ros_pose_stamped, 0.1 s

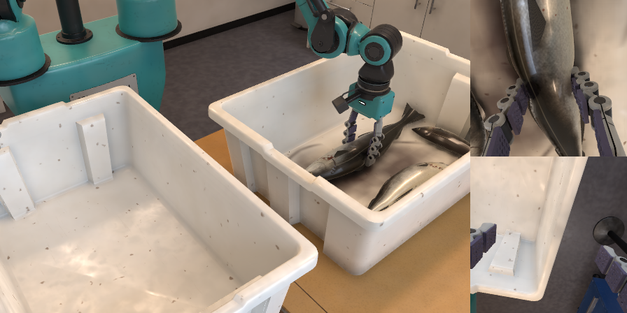R 420 -380 252, 0 0 -100, 0 -100 0, 116. L 614 362 42, 0 0 -100, -100 -2 0, 48. Camera 1125 -401 700, -62 49 -61, 62 78 0
right_pose: {position: {x: 0.4196, y: -0.3799, z: 0.2523}, orientation: {x: 1.000, y: 0.000, z: -0.001, w: 0.000}}
right_gripper: {position: 0.1160}
left_pose: {position: {x: 0.6135, y: 0.3622, z: 0.0425}, orientation: {x: 0.716, y: -0.699, z: 0.001, w: 0.002}}
left_gripper: {position: 0.0482}

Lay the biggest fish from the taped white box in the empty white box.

right_pose: {position: {x: 0.4197, y: -0.3798, z: 0.2523}, orientation: {x: 1.000, y: 0.000, z: 0.000, w: 0.000}}
left_pose: {position: {x: 0.6132, y: 0.3622, z: 0.0558}, orientation: {x: 0.716, y: -0.699, z: 0.001, w: 0.002}}
left_gripper: {position: 0.0408}
